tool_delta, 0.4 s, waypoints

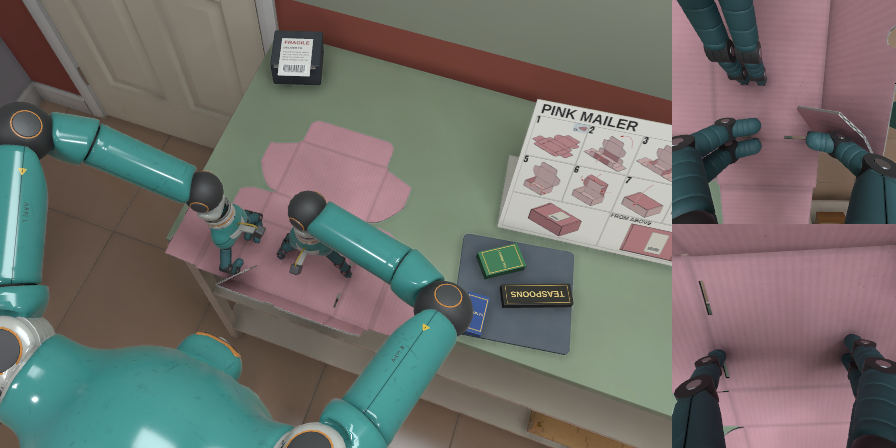R -72 1216 511, 0 100 0, -93 0 36, 126, tips 0 -75 146, 12 73 146, -12 73 147. L -211 1183 518, 19 98 -8, -37 0 -93, 43, tips 0 30 128, 12 -30 131, -12 -30 131. Base. Camera 1232, -2 90 44, 100 2 0

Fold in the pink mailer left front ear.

R502499515505501500490t500506501i500496501m500497502 L521519517500502500501t500500500i500500500m500500500 B500500500
